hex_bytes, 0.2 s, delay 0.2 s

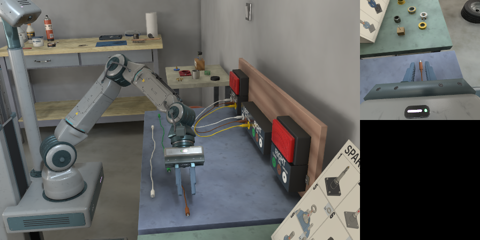R -1 528 799, 4 72 -69, -100 0 -6, 26. Base. Camera 589, -1 37 93, 100 4 0

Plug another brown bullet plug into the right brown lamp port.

7A38028BF7F57FF80BC30800800800
